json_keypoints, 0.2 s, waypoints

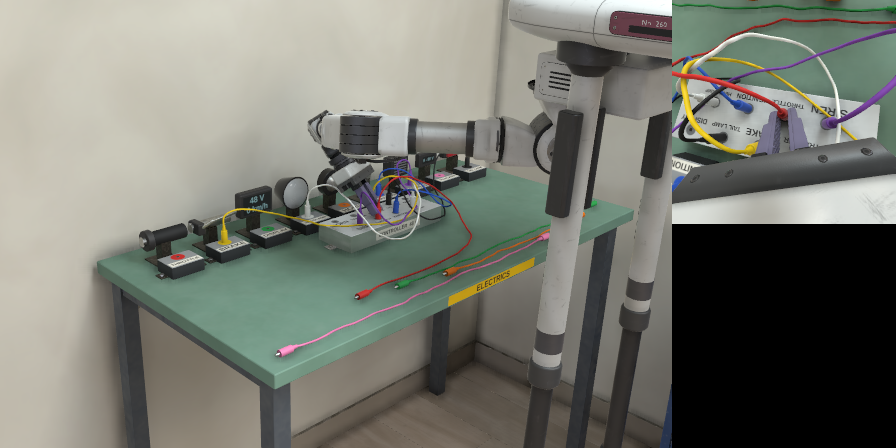R 705 1 66, -55 -23 -80, -39 92 0, 12. Base. Camera -553 1283 732, 68 -63 -37, -67 -74 1
{"arm": {"points": [770.9, 29.0, 162.5, 711.4, -13.9, 66.1, 698.9, 16.1, 66.0]}, "base": [0.0, 0.0, 0.000]}

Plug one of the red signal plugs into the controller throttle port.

{"arm": {"points": [769.1, 27.6, 164.0, 714.0, -20.9, 66.3, 696.0, 21.9, 66.2]}}
